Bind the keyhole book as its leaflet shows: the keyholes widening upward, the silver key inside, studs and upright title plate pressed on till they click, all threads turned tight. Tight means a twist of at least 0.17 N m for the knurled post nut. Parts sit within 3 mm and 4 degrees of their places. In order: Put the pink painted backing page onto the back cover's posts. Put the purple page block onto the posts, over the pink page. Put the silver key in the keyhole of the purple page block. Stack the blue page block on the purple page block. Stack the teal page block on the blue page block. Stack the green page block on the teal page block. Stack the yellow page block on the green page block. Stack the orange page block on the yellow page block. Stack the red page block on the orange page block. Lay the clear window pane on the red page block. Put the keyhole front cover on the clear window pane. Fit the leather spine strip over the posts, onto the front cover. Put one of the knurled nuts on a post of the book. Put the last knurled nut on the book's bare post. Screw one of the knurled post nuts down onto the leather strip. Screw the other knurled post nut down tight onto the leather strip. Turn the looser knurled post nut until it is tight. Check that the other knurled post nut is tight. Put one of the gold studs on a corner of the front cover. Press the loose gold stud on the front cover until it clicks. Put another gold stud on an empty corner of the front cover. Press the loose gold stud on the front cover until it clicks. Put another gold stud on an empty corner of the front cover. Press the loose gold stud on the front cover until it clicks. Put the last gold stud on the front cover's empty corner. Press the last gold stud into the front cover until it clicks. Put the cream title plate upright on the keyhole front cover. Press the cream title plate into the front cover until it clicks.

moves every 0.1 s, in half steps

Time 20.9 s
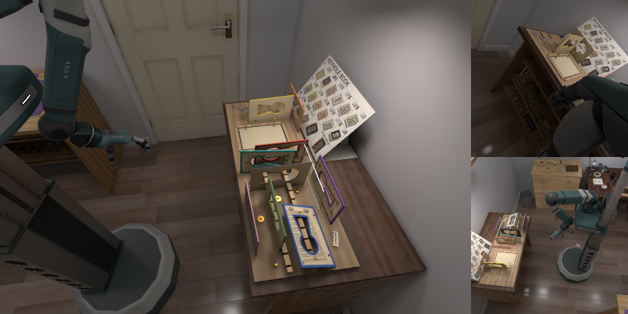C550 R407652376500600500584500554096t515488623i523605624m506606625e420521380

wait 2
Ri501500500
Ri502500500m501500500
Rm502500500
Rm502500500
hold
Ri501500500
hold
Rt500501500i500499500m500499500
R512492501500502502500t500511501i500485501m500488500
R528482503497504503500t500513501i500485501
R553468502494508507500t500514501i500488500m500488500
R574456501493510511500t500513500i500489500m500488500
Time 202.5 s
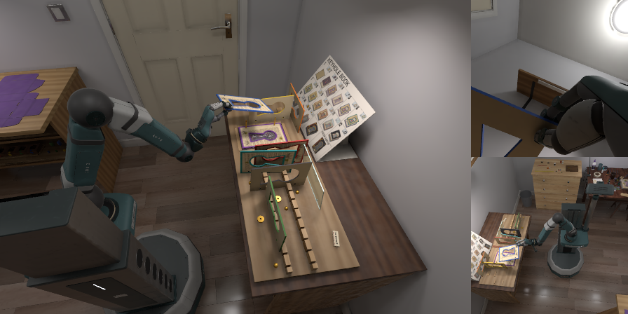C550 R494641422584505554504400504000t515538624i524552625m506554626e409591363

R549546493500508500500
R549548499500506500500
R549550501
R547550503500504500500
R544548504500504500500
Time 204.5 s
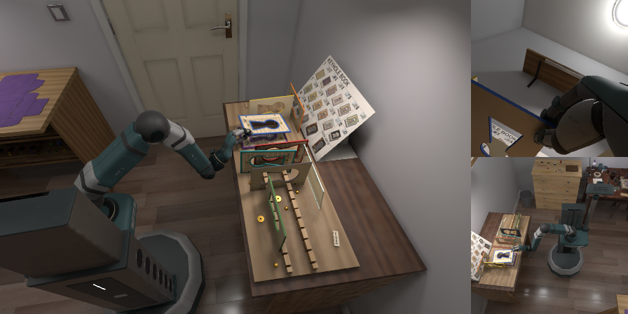C550 R512675423587505549503400504000t516538625i524552625m506552625e437619376

R502538500
R500532500
R500518500
R500506500
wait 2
Rt502520492m499493496
R498500501
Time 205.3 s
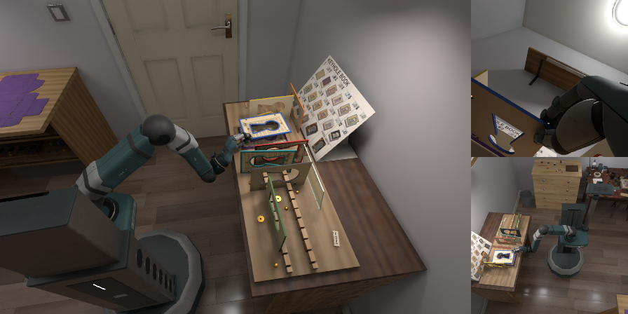C550 R513681423587505549503400504000t516537625i524552625m506552625e440624377

R498502501
R498506501
R500510500
R498512500
R492508498
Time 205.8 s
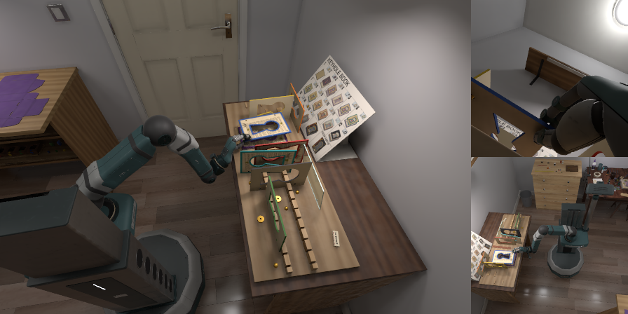C550 R512683424587505549503400504000t516537625i524552625m506552625e440625378

R486502499
R488500499
R492500500500500500500
R493498503
R494498501500500500500
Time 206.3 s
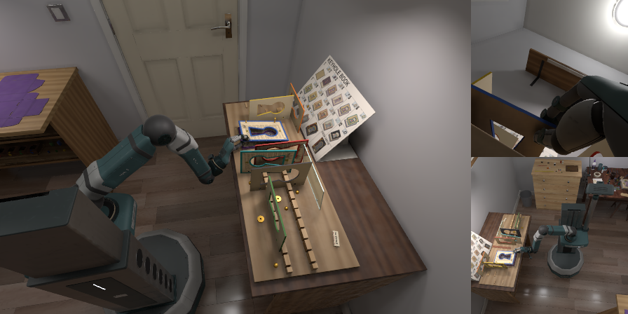C550 R510683424587505549503400504000t516538624i524552625m506552625e440625378

R496498499
R500498500
hold
R498500500t501519493m500494497
hold
hold
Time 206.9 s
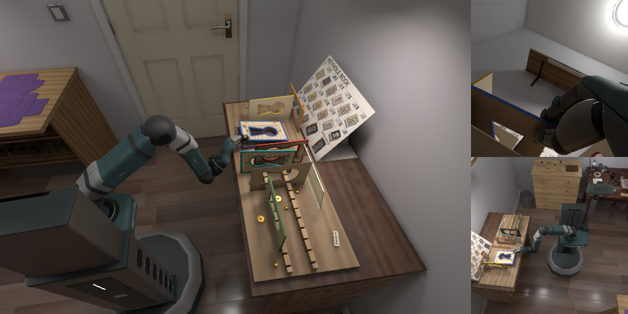C550 R510683424587505549503400504000t516538624i524552625m507553625e440625378

R498508500
R498514500t500515495i498491497m499495498
R498512500t500505499i499497499m500498500
Rt500499500i500501500m500501500
Rt500497500i500503500m500503500
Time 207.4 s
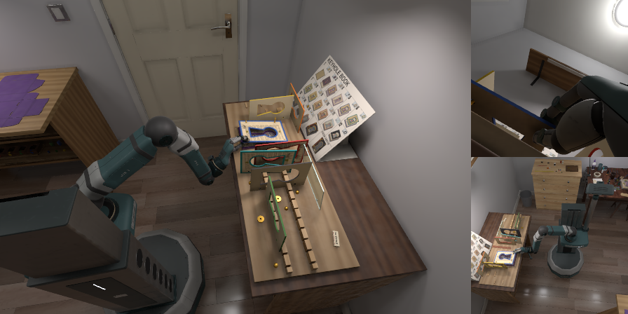C550 R510685423587505549503400504002t516536625i524554626m507553625e441627379

Rt499495500i500506500m500506500
Rt499492499i500513500m500510500
Ri500508499
Rt499497499i500503499m500504500
R500500500500500502500
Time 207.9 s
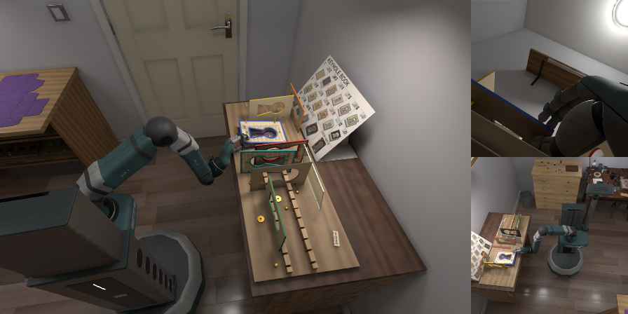C550 R510685424587505549503400504020t515528624i524564625m507563625e441627379

R502500500496500507500t500501500
R502502500493500513500
R503502503489500520500
R503504503488498526500
R503504503487498528500t500501500
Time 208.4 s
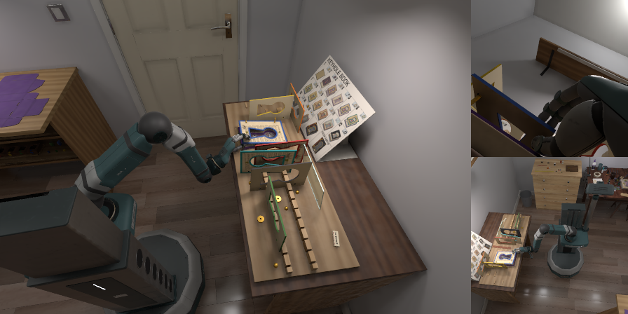C550 R510686424585520549517402512018t515530624i524563625m507563625e437620377

R502504500488500526500
R497504497489500520500t500500501
R489502493493500513500
R480498487t500498501
R473496483500500502500
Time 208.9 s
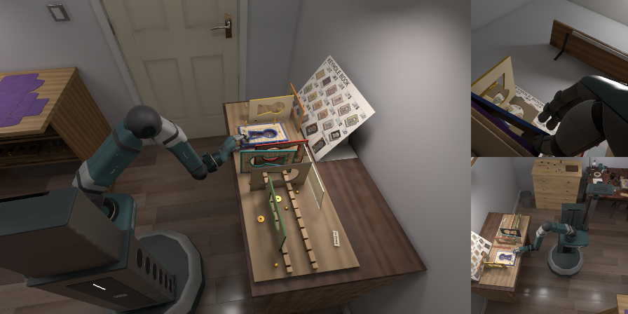C550 R508688423580537547532407519018t515530625i524563625m507563625e432612374

R471496483
R475496486
R485498492
hold
hold
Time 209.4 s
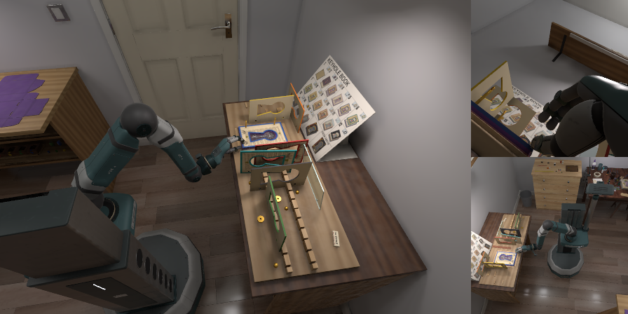C550 R503687420580537547532407519019t515530625i524563625m507563625e431610373

R500500500
R500496500i500501500m500501500
R502478500
R504458501500500502500
R513438497502500511500
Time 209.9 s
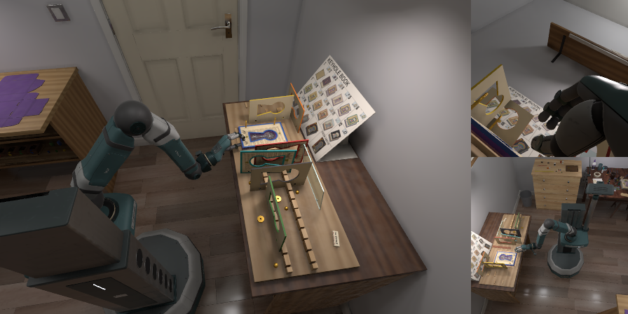C550 R504681420580538547533408519020t515530625i524564625m507564625e428606371

R526424494506500518500
R538410488508502527500
R544402486511504533500
R545398482512504536500
R545398482512506536500
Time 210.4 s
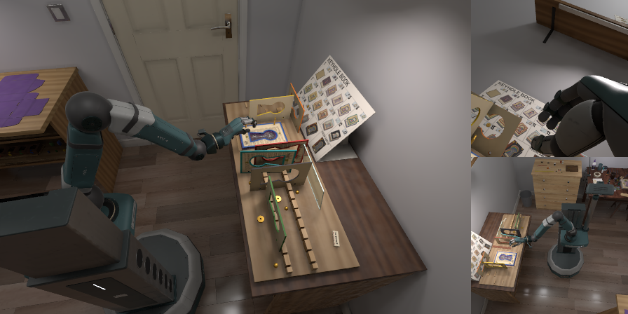C550 R514657417568554549557419510020t515530625i524564625m507564625e411590359

R548400481513508534500
R548400479513508534500
R548402479513510534500
R547404476513510534500
R549410477513512532500
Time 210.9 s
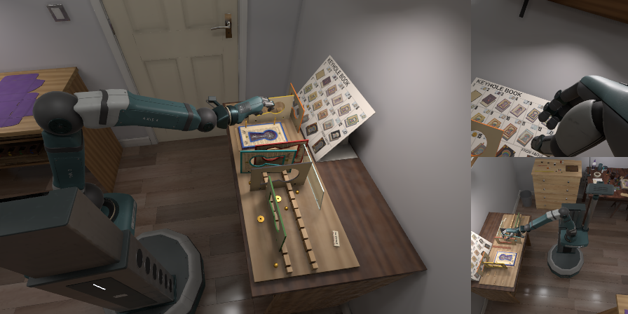C550 R526632412553567552580440496020t515530625i524564625m507564625e400585351

R551422475513514532500
R555456474513514532500
R562490472513516530500
R569520469514518528500
R569538467514518528500
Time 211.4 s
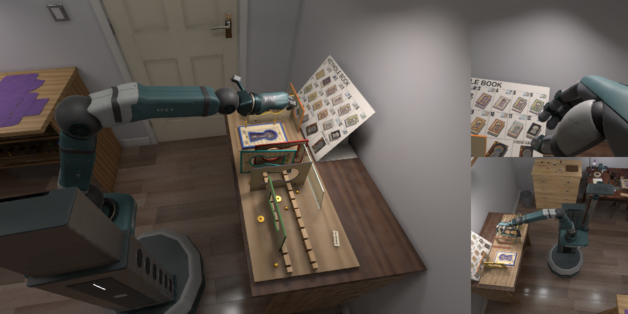C550 R541627406540574554592467477020t515530625i524564625m507564625e409588352

R569546467514520528500
R570546465514520526500
R568544465514520526500
R562540465513520524500
R548532470510516517500
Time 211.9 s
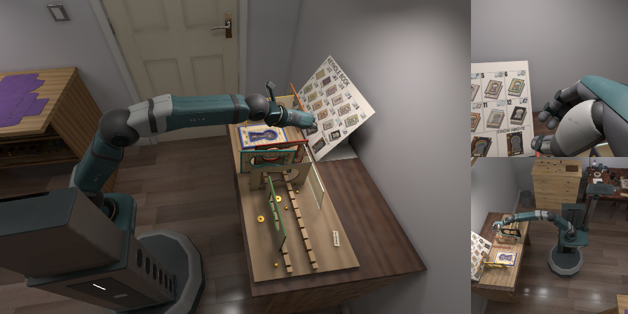C550 R558638398531576557591494459020t515530625i524564625m507564625e427600354

R534522477507512512500
R518510486
hold
hold
hold
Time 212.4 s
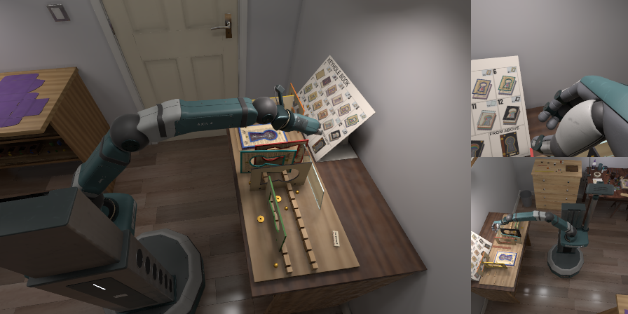C550 R561640396531575558589498455020t515530625i524564625m507564625e432604354

hold
B500500499
B500500490
B500500473
R500500498 B500500455
R501500496 B500500443
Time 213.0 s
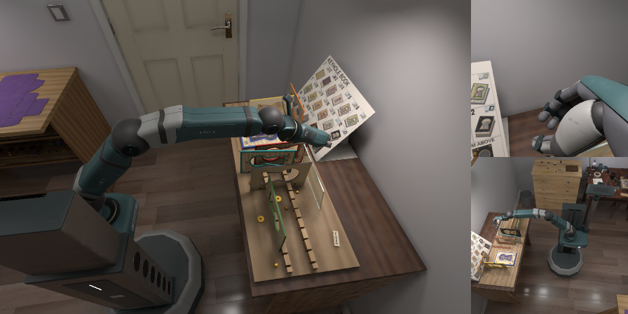C550 R567640378536576555585498447020t515530625i524564625m507564625e434604350

B500500439
B500500443
B500500454
B500500471
R500500502 B501500488
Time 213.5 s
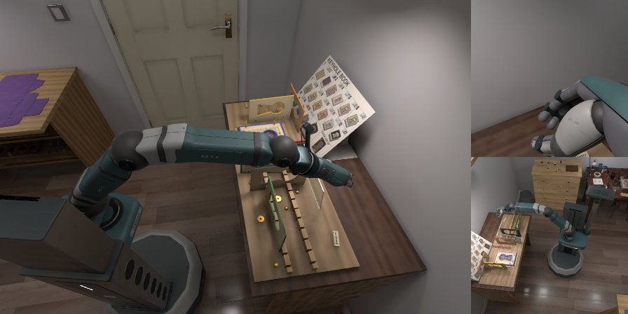C550 R573640346545576548575498434020t515530625i524564625m507564625e438604340

R499500504 B504500499
B510500502
B517500501
B524500501
B530500501
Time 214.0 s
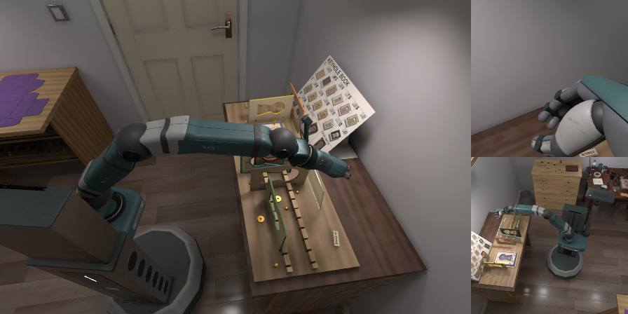C550 R573640355544575548575498434020t515530625i524564625m507564625e438604346

B536500500
B542500500
B547500500
B552500501
B557500501
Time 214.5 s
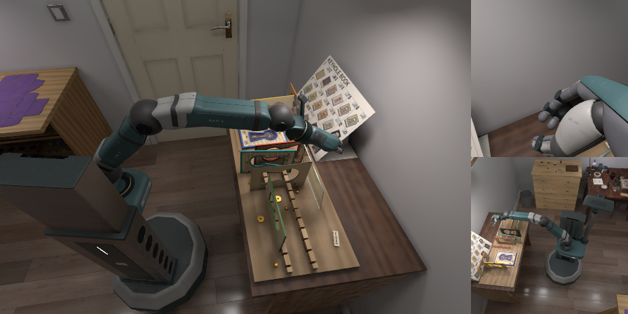C550 R575640380544575548575498434020t515530625i524564625m507564625e440604369

B561500500
B564500500
B568500500
B570500501
B572500500
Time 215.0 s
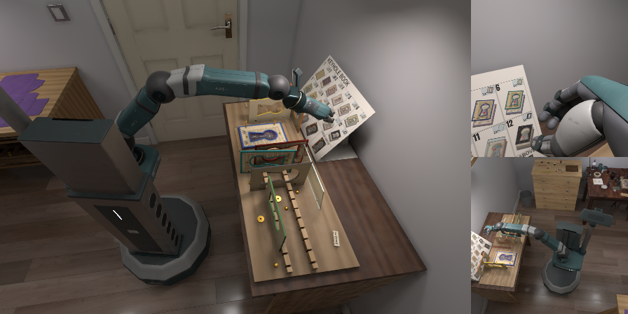C550 R578640416544575548575498434020t515530625i524564625m507564625e442604404

B574500500
B574500500
B575500501
B575500501
B573500501
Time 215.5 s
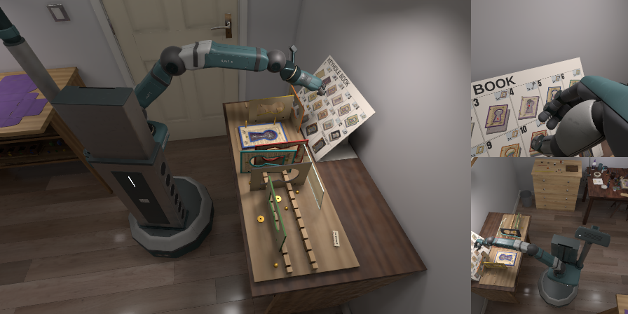C550 R580640456544575548575498434020t515530625i524564625m507564625e445604444

B571500500
B569500500
B567500500
B563500501
B560500501
